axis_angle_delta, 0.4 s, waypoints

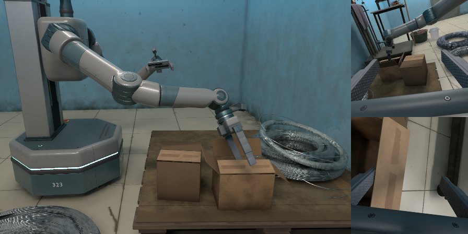R 793 -606 333, 33 -49 -81, -5 -86 50, 128. L 516 108 585, 5 -100 -9, -99 -4 -11, 128. Camera 455 -1465 772, 9 95 -29, 100 -9 0

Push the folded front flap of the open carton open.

right position: -0.3 -2.5 4.7; rotation: 0.93 -0.36 -0.05 1.6
left position: 0.0 0.0 0.0
